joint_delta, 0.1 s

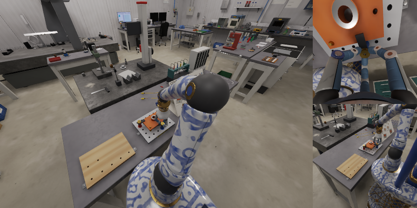R joints 90 18 59 126 -21 46 115, 331 -213 79, 0 0 -100, -67 -74 0, 19, tips 0 -18 146, 16 8 146, -16 8 146. Torso joints 526. Base. Camera 5 100 686, 57 -45 -68, -62 -79 0

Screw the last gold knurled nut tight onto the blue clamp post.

R447478435499535495748485t500515493i480491489m517488490 B500500500
